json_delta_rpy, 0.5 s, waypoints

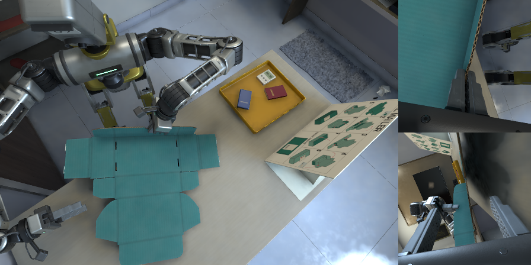R 536 -207 91, -9 98 -20, -5 -20 -98, 70. L 370 83 109, -8 -45 -89, -97 25 -4, 3. Base. Camera 715 84 854, -33 19 -92, 38 92 5

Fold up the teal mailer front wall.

{"right": {"position": {"x": -5.7, "y": 77.5, "z": -16.6}, "rotation": {"roll": 0.9, "pitch": 3.5, "yaw": -0.5}, "grip": 0.33}, "left": {"position": {"x": -0.2, "y": -0.1, "z": 0.0}, "rotation": {"roll": -0.2, "pitch": 0.2, "yaw": -0.1}, "grip": 0.00}}
